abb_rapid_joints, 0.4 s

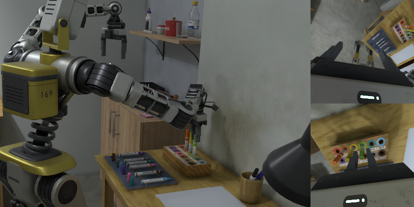R joints 58 36 -49 69 55 -95 54, 557 -300 882, 7 -4 -100, -53 -85 0, 26. L joints 130 22 -112 71 -54 98 -136, 487 129 1200, 0 0 -100, 0 -100 0, 110. Torso joints 428. Base. Camera -841 -1046 1400, 80 55 -23, 58 -81 6
T_ROB_R: MoveAbsJ [57.9,35.5,-49.4,69.2,54.7,-95.2,53.6], vmax, fine, tool0;
T_ROB_R: g_MoveTo 25.5;
T_ROB_L: MoveAbsJ [129.7,21.7,-111.7,70.5,-54.1,97.9,-135.7], vmax, fine, tool0;
T_ROB_L: g_MoveTo 110.0;
Set_torso [428.1];
Set_base [0.0,0.0,0.0];

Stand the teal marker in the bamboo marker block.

T_ROB_R: MoveAbsJ [58.1,35.4,-48.8,71.3,56.3,-98.4,55.3], vmax, fine, tool0;
T_ROB_L: MoveAbsJ [129.7,21.7,-111.7,70.6,-54.1,97.8,-135.7], vmax, fine, tool0;
